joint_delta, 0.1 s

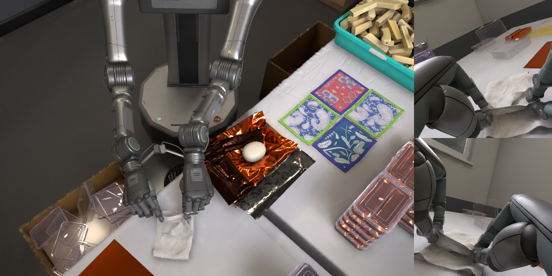R joints 46 2 54 44 -17 -16, 938 -60 779, 59 48 -65, 75 -2 66, 0, tips 17 47 149, 21 61 150, 8 54 74, -12 51 67, -26 50 60. L joints 55 -7 54 -23 -49 44, 930 24 788, 42 -14 -90, -89 -24 -38, 0, tips 19 -48 146, 20 -66 147, 8 -54 74, -12 -51 67, -26 -49 61. Torso joints 596. Camera 1337 61 1842, -55 2 -84, 1 100 2

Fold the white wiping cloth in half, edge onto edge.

R506501493504501498500t501506497i499496498m500499506r500497503l500500503 L500500507503493496500t500504501i500497501m500502504r500503503l500500503
